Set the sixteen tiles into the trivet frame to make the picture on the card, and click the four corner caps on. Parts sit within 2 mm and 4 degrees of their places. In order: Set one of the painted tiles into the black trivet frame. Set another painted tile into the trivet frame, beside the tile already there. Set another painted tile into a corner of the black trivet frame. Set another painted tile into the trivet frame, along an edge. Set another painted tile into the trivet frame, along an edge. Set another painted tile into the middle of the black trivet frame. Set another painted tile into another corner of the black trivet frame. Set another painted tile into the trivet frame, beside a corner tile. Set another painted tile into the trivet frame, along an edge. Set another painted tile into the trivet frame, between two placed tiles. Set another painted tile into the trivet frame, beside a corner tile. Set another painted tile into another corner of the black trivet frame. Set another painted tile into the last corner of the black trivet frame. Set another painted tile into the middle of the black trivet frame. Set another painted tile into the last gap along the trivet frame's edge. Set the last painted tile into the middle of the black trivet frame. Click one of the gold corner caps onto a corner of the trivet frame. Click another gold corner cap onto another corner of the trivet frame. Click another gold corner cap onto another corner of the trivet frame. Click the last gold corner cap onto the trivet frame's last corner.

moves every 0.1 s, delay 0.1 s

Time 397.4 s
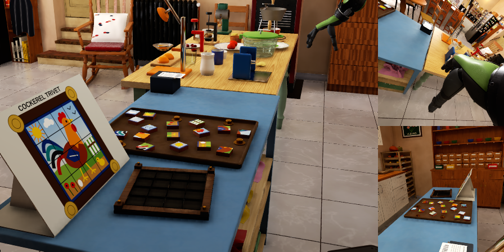C521 R643592719500600500416500554096t515488623i521606624m504606625r487607622e706484698

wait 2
Ri501500500r500489501
Ri502500500m501500500r500458494
Rm502500500r502436467
Rr503448447
Ri501500500r502476456
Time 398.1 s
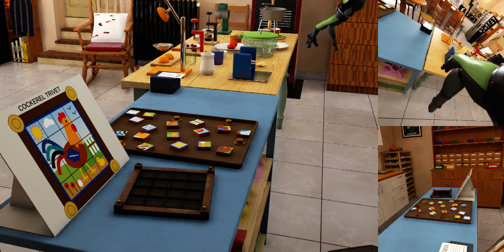C521 R643592719500600500416500554096t515488623i523605624m505606625r488564615e706484698

Rr501496478
Rr500499493
Rt500501500i500499500m500499500r500500495
Rt500509501i500488501m500491500
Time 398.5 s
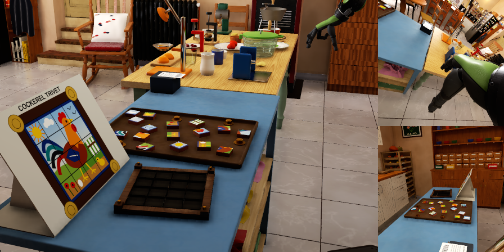C521 R643592719500600500416500554096t515488623i524605624m506606625r490539570e706484698

Rt500511501i500485501m500488500r500501498
Rt500515501i500487500m500488500
Rt500513500i500489500m500488500
Rt500513500i500495500m500488500
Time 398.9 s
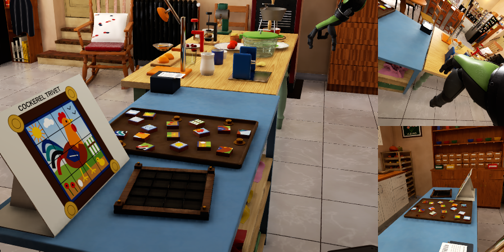C521 R643592719500600500416500554079t515499624i524591625m506595625r490540566e706484698

Rt500507500i500494500m501494500
Rt500504500i500496500m501495500
Rt500503500i500498500m500499500
Rt500510499i500496500m500495499r500500498
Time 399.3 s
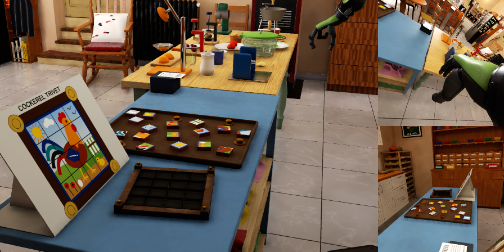C521 R643592719500600500416500554059t515510624i524584625m506585625r490540566e706484698

Rt500503500i500498500m500498500r500500499
Rt500498500i500499500r500500501
Ri500501500r500500501
hold
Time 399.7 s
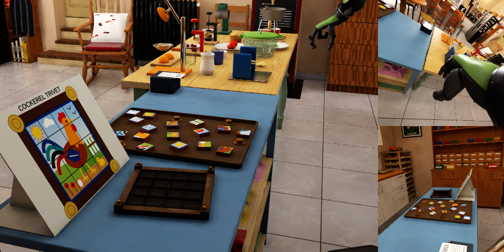C521 R643592719500600500416500554051t515515624i523581625m507582625r490540565e706484698

hold
R500499500
R500496500e500496500
R500492500e500492500
R500491499e500491500
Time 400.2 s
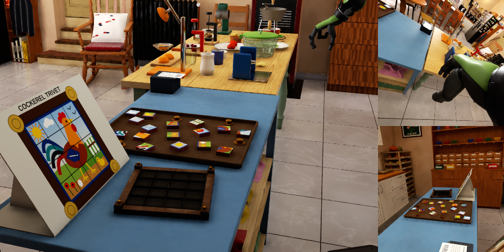C521 R643591719500600500416500554055t515512624i524581625m507582625r490540566e706483698

hold
hold
hold
hold
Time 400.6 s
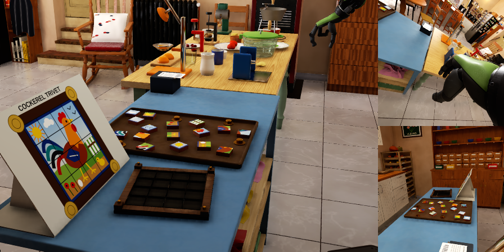C521 R643589718500600500416500554055t515512624i524581625m507582625r490540566e706481698

hold
B500500501
B500500505
B501500512
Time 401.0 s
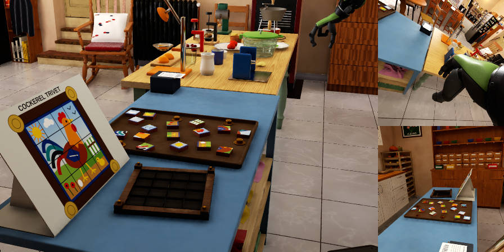C521 R643589718500600500416500554055t515512624i524581625m507582625r490540566e706481698

B502500521
B503500528
R498500500 B503500536
B503500543
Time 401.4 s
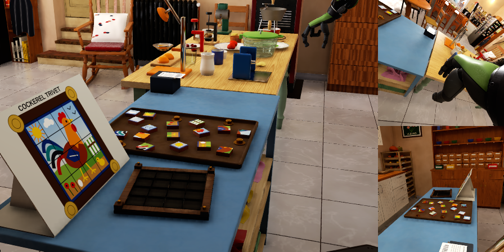C521 R633589716500600500412500548055t515512624i524581625m507582625r490540566e698481700

B504500550
R499499499 B504500555
B505500561
B505500567
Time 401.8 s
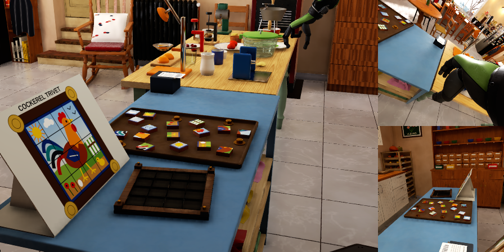C521 R610589707500600500406500534055t515512624i524581625m507582625r490540566e678481701

B506500572
B506500576
B507500579
B507501582
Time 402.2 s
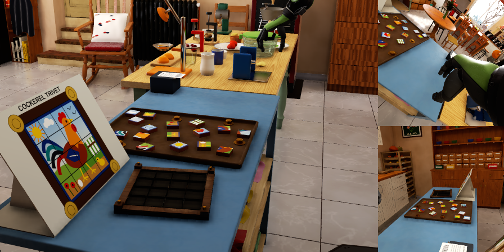C521 R580589689500600500401500513055t515512624i524581625m507582625r490540566e649481698

R500500499 B507501584
B507501585
B507501586
B507501586
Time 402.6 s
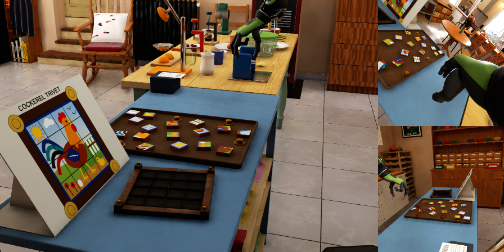C521 R551589660500600500401500488055t515512624i524581625m507582625r490540566e616481686

B507501585
B507501583
B507501581
B506501578
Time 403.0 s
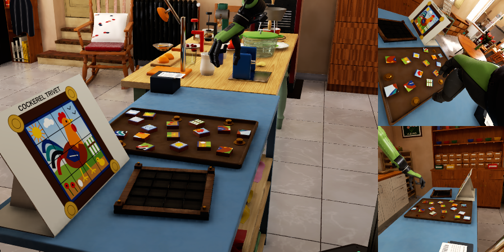C521 R530589626500600500407500464055t515512624i524581625m507582625r490540566e587481666

B506501574
B505501569
B505501564
B505500559
